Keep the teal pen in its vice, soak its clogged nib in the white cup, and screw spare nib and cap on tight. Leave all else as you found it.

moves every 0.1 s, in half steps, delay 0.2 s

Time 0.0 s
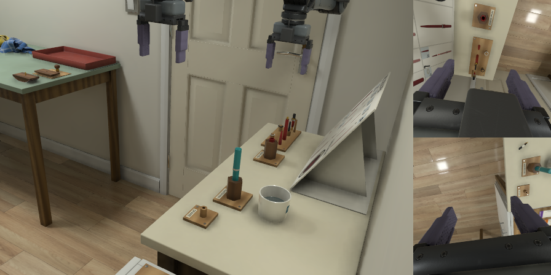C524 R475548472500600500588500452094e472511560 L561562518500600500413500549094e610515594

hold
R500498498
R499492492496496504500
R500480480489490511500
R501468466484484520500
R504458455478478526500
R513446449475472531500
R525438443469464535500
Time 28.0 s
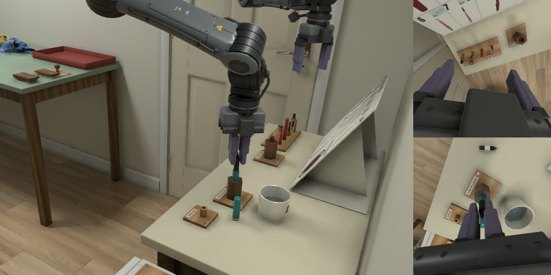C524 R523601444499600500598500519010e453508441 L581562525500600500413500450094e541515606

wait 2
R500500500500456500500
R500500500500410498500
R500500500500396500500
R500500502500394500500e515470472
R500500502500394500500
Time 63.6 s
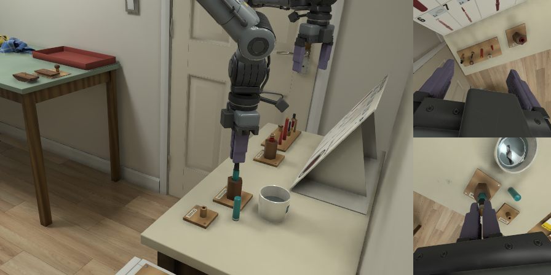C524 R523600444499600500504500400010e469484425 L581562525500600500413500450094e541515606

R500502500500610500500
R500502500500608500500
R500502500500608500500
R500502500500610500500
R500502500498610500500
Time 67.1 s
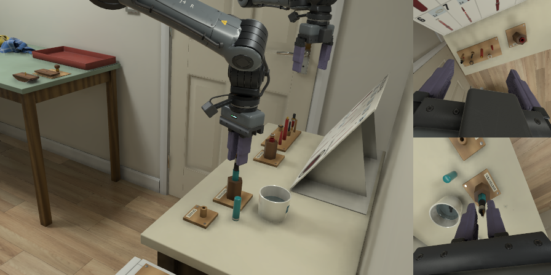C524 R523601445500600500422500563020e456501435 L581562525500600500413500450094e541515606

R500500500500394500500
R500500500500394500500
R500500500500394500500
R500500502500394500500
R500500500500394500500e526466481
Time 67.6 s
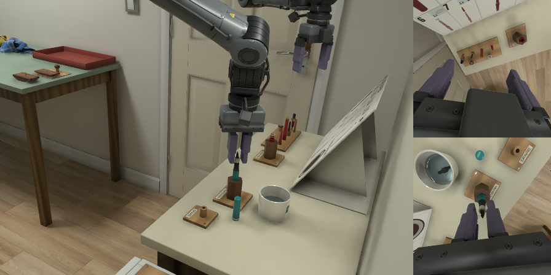C524 R523601444500600500406500466020e461493430 L581562525500600500413500450094e541515606

R500500500500394500500
R502498498500394500500
R500500500500394500500
R500500500500394500500
R500500502500394502500
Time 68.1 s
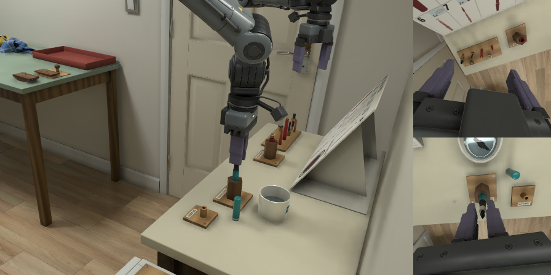C524 R523600444500600500480500402020e468485425 L581562525500600500413500450094e541515606

R500498500500394502500
R500498500502394500500e522480496
R500500500502402500481
R500500500500440500500
R500500500500478500500
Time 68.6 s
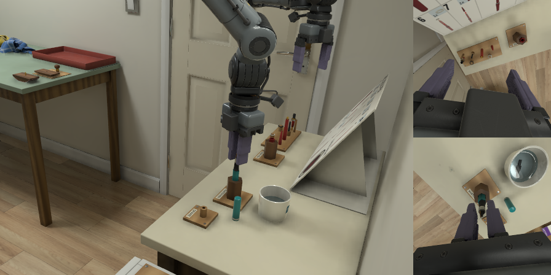C524 R523600444500600500572500431020e475477424 L581562525500600500413500450094e541515606

hold
hold
hold
hold
hold
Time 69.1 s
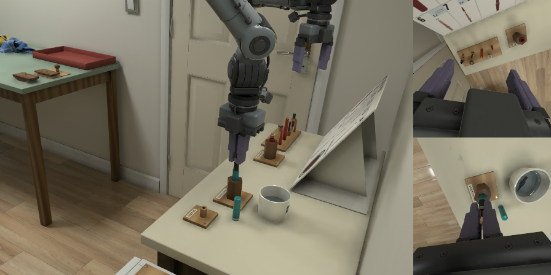C524 R523600444500600500584500446010e476477424 L581562525500600500413500450094e541515606

R502500500500546500500
R502500500500592500500
R500500500500606498500
R500500500498606498500
R500500500500606500500
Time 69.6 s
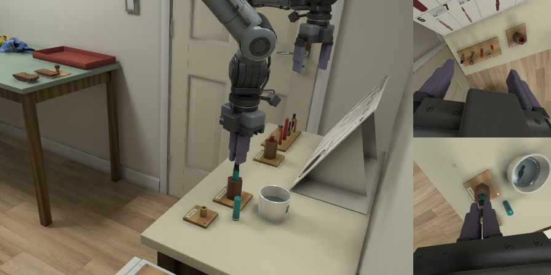C524 R523600444500600500552500415010e471482425 L581562525500600500413500450094e541515606

R500500500500606500500
R500502500500606500500
R500502500500606500500
R500500500500606500500
R500500500500606500500
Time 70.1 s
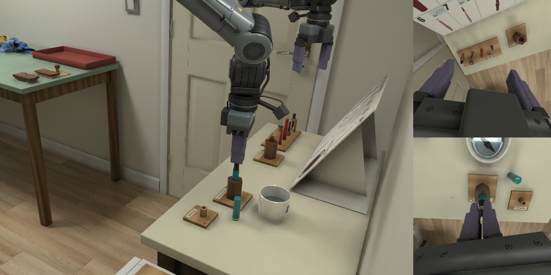C524 R523601444500600500454500411010e463491428 L581562525500600500413500450094e541515606

R500500500500606500500
R500500502500606500500
R500502502500606500500
R500502500500606500500
R500500500500606500500
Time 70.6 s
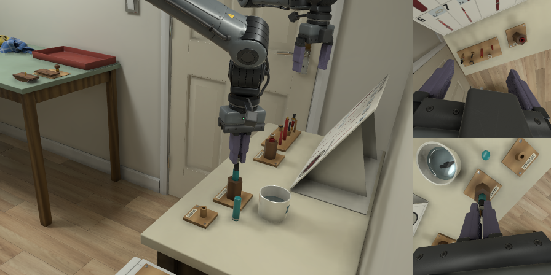C524 R523600444500600500400500493010e457499433 L581562525500600500413500450094e541515606

R500500500500604500500
R500500502500606500500e490522521
R500500502500606500500
R500500500500606500500
R500502500500606500500
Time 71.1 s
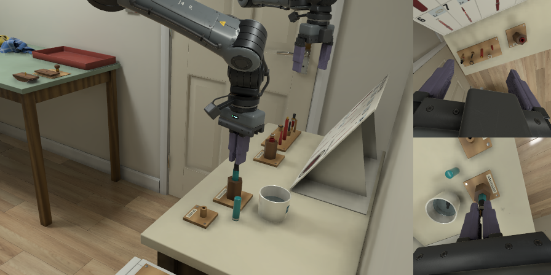C524 R523601444500600500434500575010e454505438 L581562525500600500413500450094e541515606

R500502500500606500500
R500500502500606500500
R500500500500606500500
R500500500500606500500
R500500500500606500500e497522530
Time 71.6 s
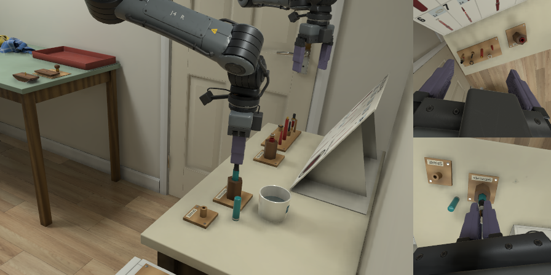C524 R523601444500600500529500596010e451512447 L581562525500600500413500450094e541515606

R500500500500598500510
R500500500500562500500
hold
R500500500500502500500
R500500500500492500500
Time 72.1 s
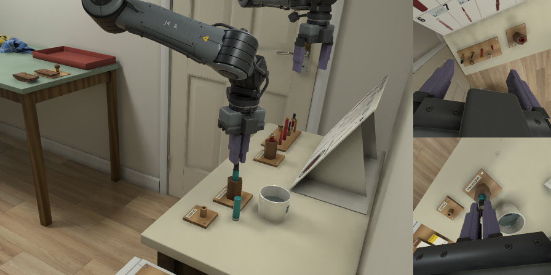C524 R523601444500600500592500538015e450518455 L581562525500600500413500450094e541515606

R500500500500454500500
R502500500500414500500
R502500498500396500500
R500500500500394500500
R498500500500394500500
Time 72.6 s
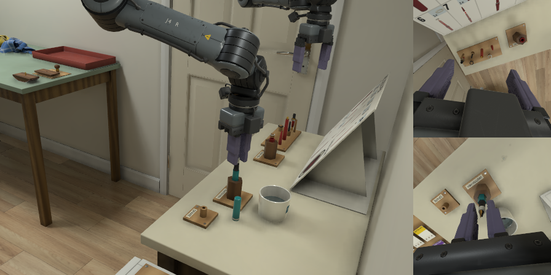C524 R523601444500600500567500574020e451514450 L581562525500600500413500450094e541515606

R500500500502394500500
R500500500502394500500e509470465
R500500500500394500500
R500498500500394500500
R500500500500394500500
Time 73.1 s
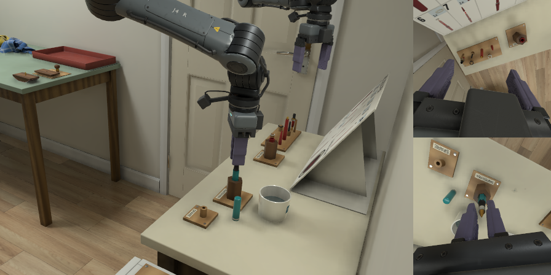C524 R523601444500600500472500596020e453507441 L581562525500600500413500450094e541515606

R500500500500394500500
R500500500500394500500
R502498500500394500500
R500498500500394500500
R500500500500394500500
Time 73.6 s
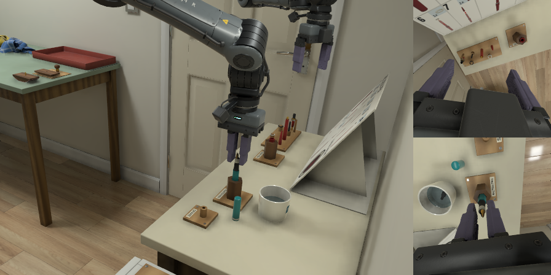C524 R523601444500600500403500526020e457500434 L581562525500600500413500450094e541515606

R500500500500394500500e522468478
R500500500500394500500
R502500500500394500500
R500500502500394500500
R500498500500396500500
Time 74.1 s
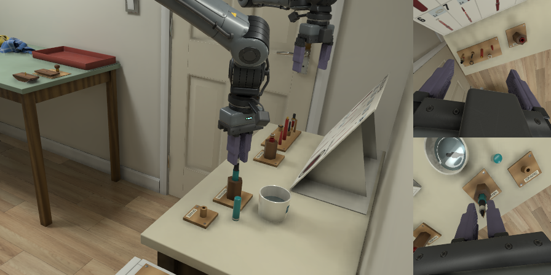C524 R523601444500600499428500431020e462492429 L581562525500600500413500450094e541515606

R500498500500394502500
R500500500500394500500
R500500500502394500500
R500500500500394502500
R502500498500394500500
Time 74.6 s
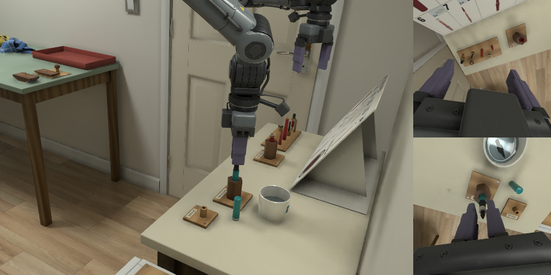C524 R523601444500600500521500402020e469484425 L581562525500600500413500450094e541515606

R500500500502402500481
R498500500500440500500
R500500502500480500500
R500500500
R500498498500500500500
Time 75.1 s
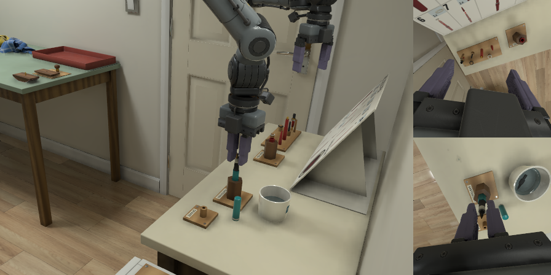C524 R523601444500600500583500444020e475478424 L581562525500600500413500450094e541515606

hold
R500500500
hold
hold
R500500500500546500500
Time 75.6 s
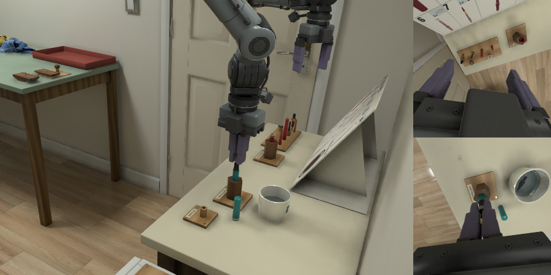C524 R523601444500600500584500445009e475478424 L581562525500600500413500450094e541515606

R500500500500592500500e476524504
R500500500500606500500
R500500500500604500500
R500502500500606500500
R500502500500606500500
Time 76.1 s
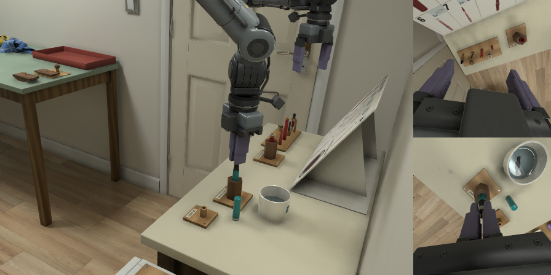C524 R523601444500600500543500410010e471482425 L581562525500600500413500450094e541515606

R500500500500606500500
R500500502500606500500
R500500502498606500500
R500500500498606500500
R500502500500606500500
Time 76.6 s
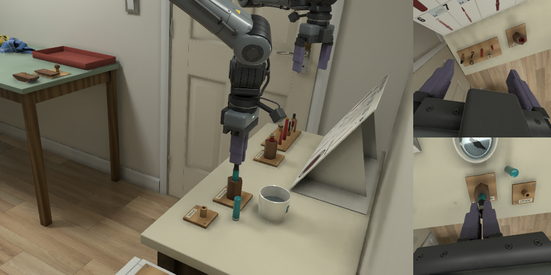C524 R523601444500600500437500422010e462493429 L581562525500600500413500450094e541515606

R500502500500606500500
R500500500500606500500
R500500500500606500500e484522518
R500500500500606500500
R500500500500606500500
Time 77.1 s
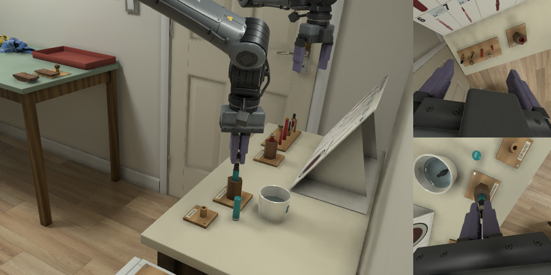C524 R523601444500600500401500513010e456500435 L581562525500600500413500450094e541515606

R500500500500606500500
R500502500500606500500
R500502500500606500500
R500500502500606500500
R500500502500606500500
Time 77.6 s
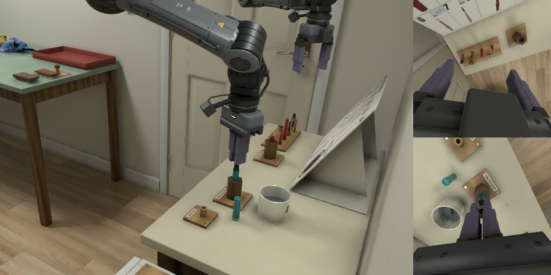C524 R523601444500600500459500591010e452508442 L581562525500600500413500450094e541515606

R500500500500606500500
R500500500500606500500e497522526
R500500500500606500500
R500500500500606500500
R500502500500598500510
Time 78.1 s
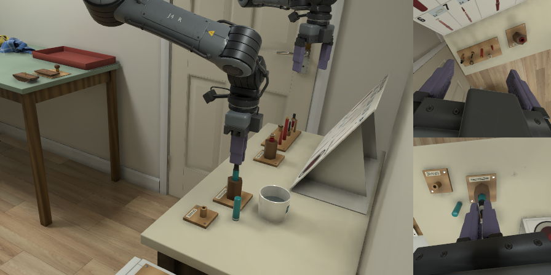C524 R523601444500600500556500583010e450515450 L581562525500600500413500450094e541515606

R500502500500560500500
R500500500500520500500
hold
hold
R500500500500500500500
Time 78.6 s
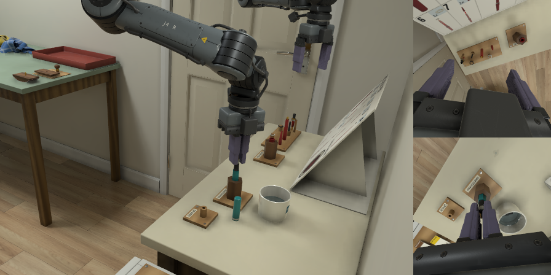C524 R523601444500600500593500538013e450518455 L581562525500600500413500450094e541515606

R500500500500492500500
R500500502500454500500
R500500500500414500500
R502500498500398500500
R500500500500394500500
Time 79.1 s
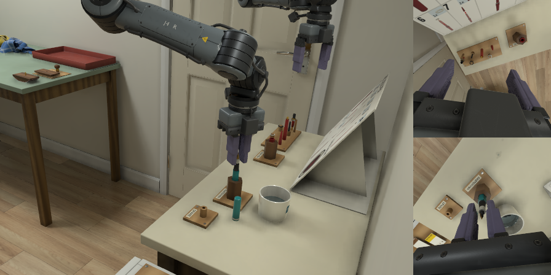C524 R523601445500600500581500559020e450516452 L581562525500600500413500450094e541515606

R500500500500394500500e508470461
R500498500500394500500
R500498498500394500500
R500500502500394500500
R500500500500394500500
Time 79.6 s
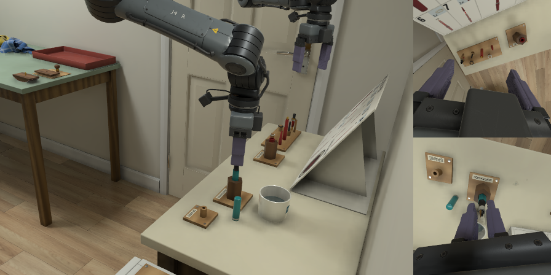C524 R523601444500600500492500600020e452508442 L581562525500600500413500450094e541515606

R500500500500394500500
R500500500500394502500
R500500500500394500500
R502498500500394500500
R500500500500394500500
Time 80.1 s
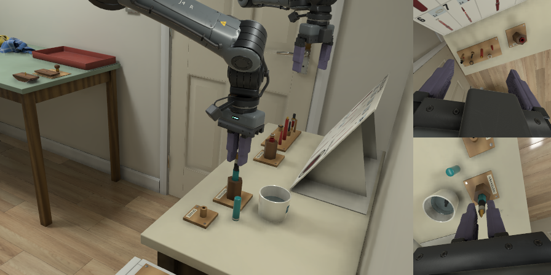C524 R523601444500600500411500545020e456502435 L581562525500600500413500450094e541515606

R502500500500394500500
R500500500500394500500e522466478
R500498500500394500500
R500498500500394500500
R498500500500394500500
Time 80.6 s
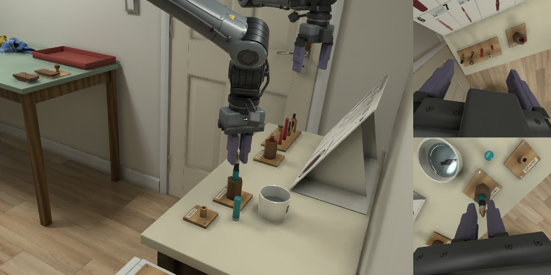C524 R523601444500600500415500448020e461493430 L581562525500600500413500450094e541515606

R500500500500394500500
R500500500500394502500
R502500500500394502500
R500500500500394500500
R500498500502394500500
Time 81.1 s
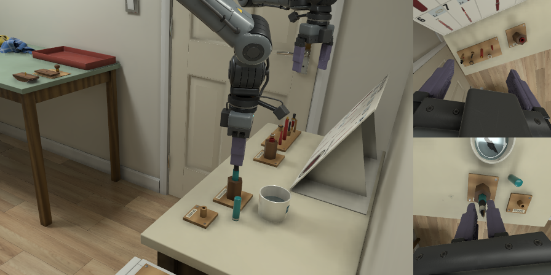C524 R523601444500600499500499400020e468485426 L581562525500600500413500450094e541515606

R500500500502394500500
R502500500500400500480
R498500500500438500500
hold
hold
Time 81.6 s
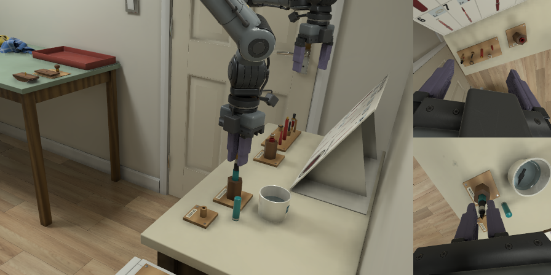C524 R523601444500600500582500442020e475478424 L581562525500600500413500450094e541515606

hold
hold
hold
hold
R500500500500544500500
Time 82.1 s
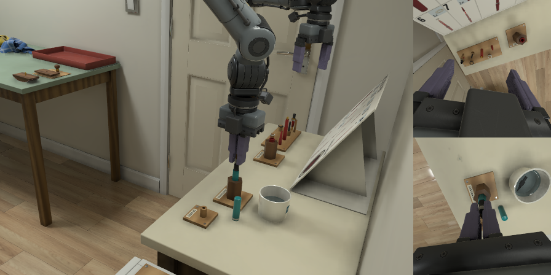C524 R523601444500600500583500445010e475478424 L581562525500600500413500450094e541515606

R500500500500590500500
R500500500500606500500
R500500500500606500500
R500500500500606500500
R500500500500606500500
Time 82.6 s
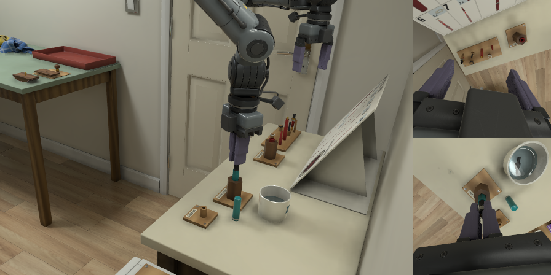C524 R523601444500600500533500406010e468484426 L581562525500600500413500450094e541515606

R500502500500606500500
R500502500500606500500
R500500500500606500500
R500500500500606500500
R500500500500606500500
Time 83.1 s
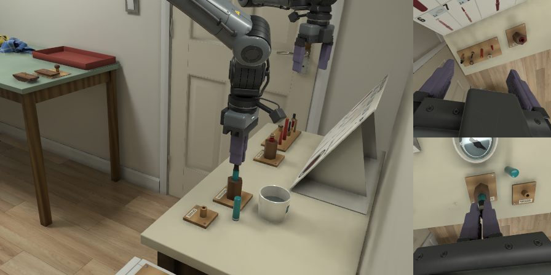C524 R523601444500600500437500422010e461493430 L581562525500600500413500450094e541515606

R500500500500606500500
R500500500500606500500
R500500500500606500500
R500502502500608500500
R500502500500606500500
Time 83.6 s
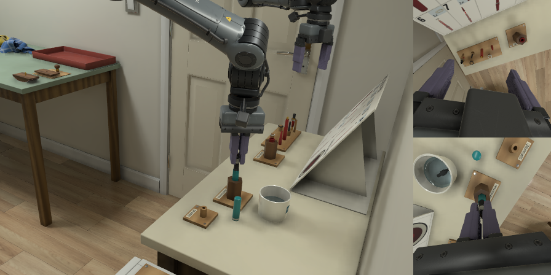C524 R523601444500600500401500513010e456501436 L581562525500600500413500450094e541515606

R500500500500606500500
R500500500500606500500
R500500500500606500500e494522523
R500500500500606500500
R500500500500606500500
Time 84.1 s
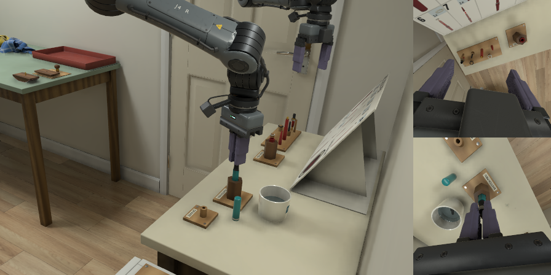C524 R523601444500600500459500591010e452509443 L581562525500600500413500450094e541515606

R502502502500606500500
R502502500500606500500
R500502500500606500500
R500502500500608500500
R500502502500600500500
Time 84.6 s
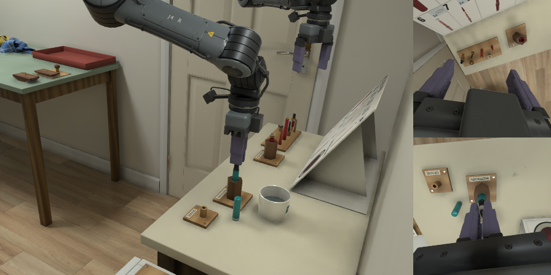C524 R523601444500600500556500583010e450516452 L581562525500600500413500450094e541515606

R500502502500562500500
hold
hold
hold
R500502500500500500512
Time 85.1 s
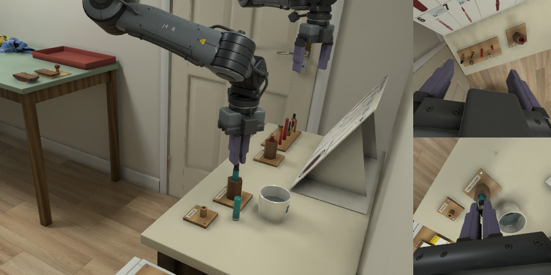C524 R523601444500600500592500538010e450519457 L581562525500600500413500450094e541515606

hold
hold
hold
hold
hold
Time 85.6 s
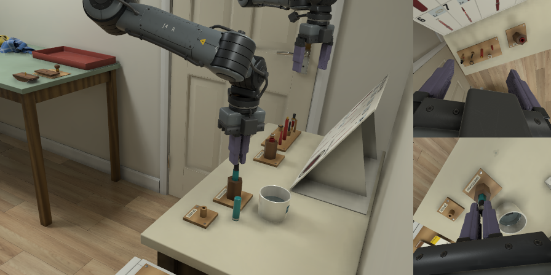C524 R523601444500600500593500538010e450519457 L581562525500600500413500450094e541515606

R500492500500500500514e501496492
R500480500
R501468494500492500500
R501456488500480500500e507480467
R502460476500458500500e506458437
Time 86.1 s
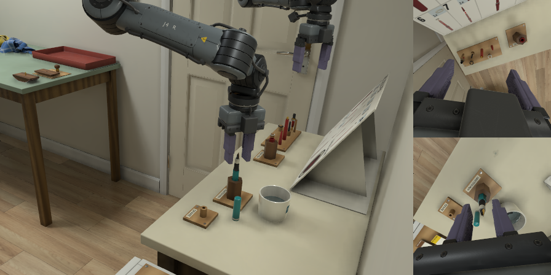C524 R523598444500600500592500539036e451518456 L581562525500600500413500450094e541515606

R500476462500434500500e506438417
R499490452500414502500e510424413
R499500446502404502500e514434434
R499512452502402500500e512458461
R501526466500402500500e512474479
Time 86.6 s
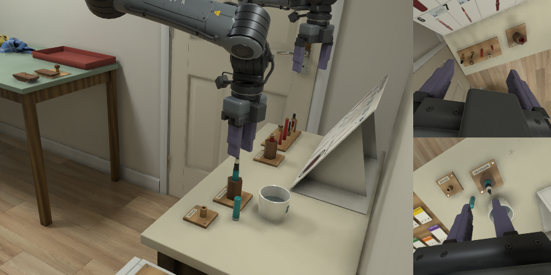C524 R524591435500600499556501583036e453503437 L581562525500600500413500450094e541515606

R500540476500400500500
R502548482500400500500
R500552484500402500500
R501552486500404500500
R501542488500420498500
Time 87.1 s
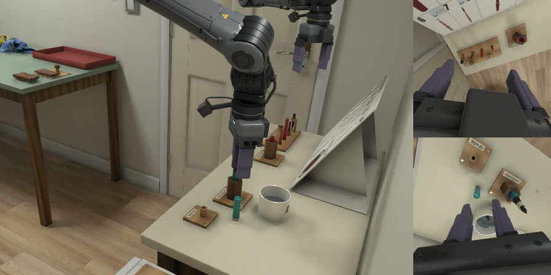C524 R523601427499600500465500594036e459498433 L581562525500600500413500450094e542515606

R499528492500446500500
R499516494500470500500
R500506498500488500500
hold
hold
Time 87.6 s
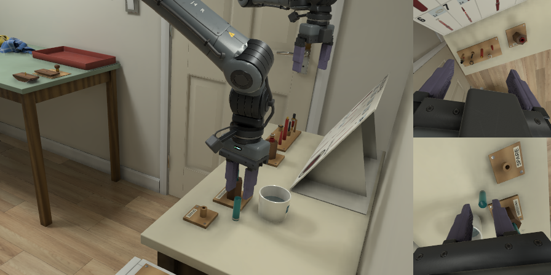C524 R524610424500600500421500562036e464497433 L581562525500600500413500450094e541515606

hold
R500508502500498500494
R500518502500494500500
R500530502500492500500
R498538500500492500500
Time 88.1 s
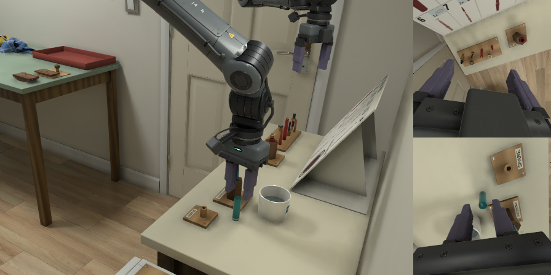C524 R523611424500600500421500561036e464498433 L581562525500600500413500450094e541515606

R500538500500494498500
R500536500
R498528500498498500500
R500516502
R500506500
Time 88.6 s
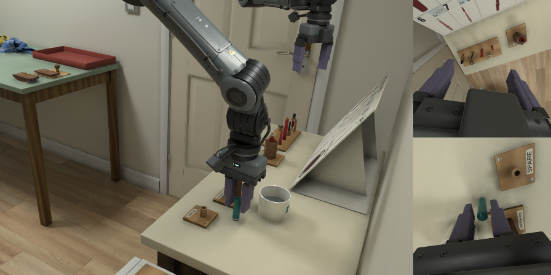C524 R523620424500600500417500556030e469502437 L581562525500600500413500450094e542515606

hold
hold
R502500500500500500470
hold
hold
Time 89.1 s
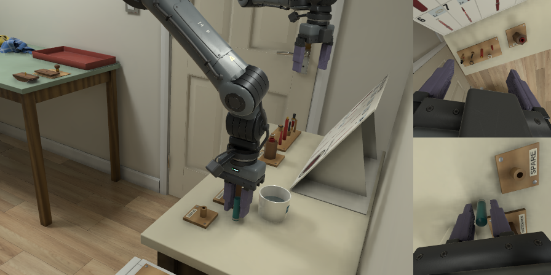C524 R523622425500600500417500556030e470503439 L581562525500600500413500450094e541515606

hold
hold
hold
hold
hold
